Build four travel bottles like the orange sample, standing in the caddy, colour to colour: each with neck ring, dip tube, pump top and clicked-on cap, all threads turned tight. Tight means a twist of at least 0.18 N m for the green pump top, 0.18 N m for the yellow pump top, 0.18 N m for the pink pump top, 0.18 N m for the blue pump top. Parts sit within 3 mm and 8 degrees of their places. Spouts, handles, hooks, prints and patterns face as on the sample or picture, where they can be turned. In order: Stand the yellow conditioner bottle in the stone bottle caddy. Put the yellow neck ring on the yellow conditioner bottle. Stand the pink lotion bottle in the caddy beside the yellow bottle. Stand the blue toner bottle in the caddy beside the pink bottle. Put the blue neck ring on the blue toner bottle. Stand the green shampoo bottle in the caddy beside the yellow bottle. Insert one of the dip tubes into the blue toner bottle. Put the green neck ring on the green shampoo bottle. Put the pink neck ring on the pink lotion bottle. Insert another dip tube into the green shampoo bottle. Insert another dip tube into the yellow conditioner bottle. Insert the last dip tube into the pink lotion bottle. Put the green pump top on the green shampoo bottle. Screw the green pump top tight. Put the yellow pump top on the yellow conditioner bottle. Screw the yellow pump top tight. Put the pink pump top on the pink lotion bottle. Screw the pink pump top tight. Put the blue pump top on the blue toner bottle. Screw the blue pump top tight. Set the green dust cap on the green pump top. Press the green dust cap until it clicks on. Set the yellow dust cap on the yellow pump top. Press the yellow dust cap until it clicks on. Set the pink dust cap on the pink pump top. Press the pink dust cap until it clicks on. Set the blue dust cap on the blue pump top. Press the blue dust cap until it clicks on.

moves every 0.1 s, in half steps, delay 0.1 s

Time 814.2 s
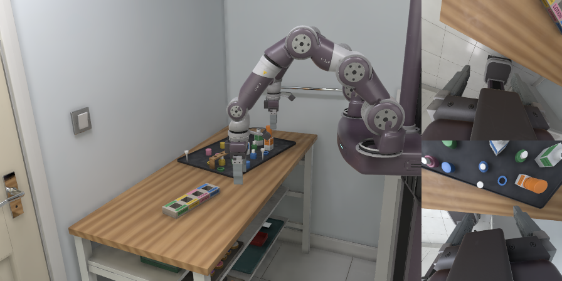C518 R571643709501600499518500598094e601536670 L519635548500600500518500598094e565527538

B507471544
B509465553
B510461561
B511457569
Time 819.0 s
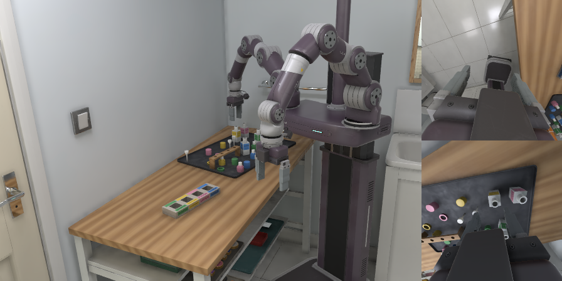C518 R530653779499600499565501576054e549546732 L542635532500600500442500581094e583528557

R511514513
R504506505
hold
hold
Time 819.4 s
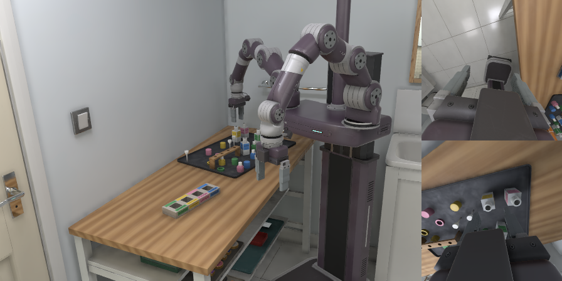C518 R532655782500600500568500574054e551550734 L542635531500600500442500581094e583528557

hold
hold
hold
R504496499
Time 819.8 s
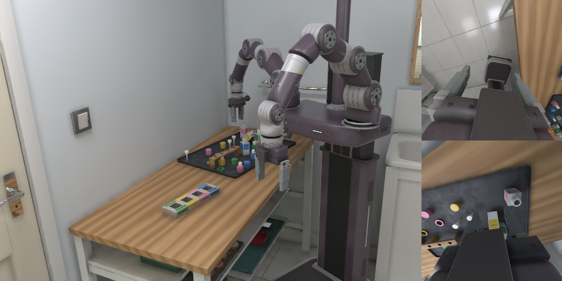C518 R532655782500600500568500574054e551550734 L542635531500600500442500581094e583528557

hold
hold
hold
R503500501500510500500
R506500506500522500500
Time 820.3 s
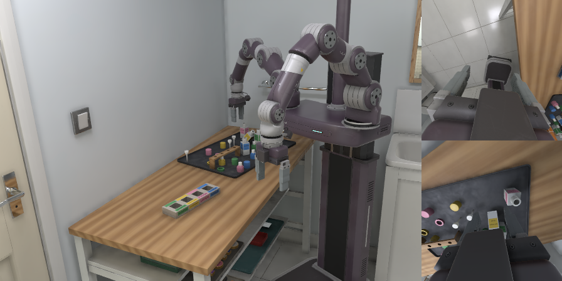C518 R532655782500600500568500573054e551550734 L542635531500600500442500581094e583528557

R511500513500534500500
R514500518500546500500
R518500522498562501500
R519502525499572503500
